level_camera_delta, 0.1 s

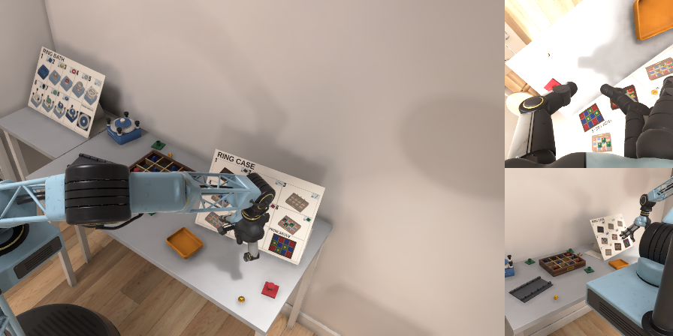R 86 1052 814, -3 100 7, -40 -8 91, 42, tips 0 -33 176, 30 125 157, 0 32 178, -30 125 157. Camera 1987, 7 65 75, 99 -11 0

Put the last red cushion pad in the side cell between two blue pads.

R550515464498498498501t500500500i500500500m500500500r500500500
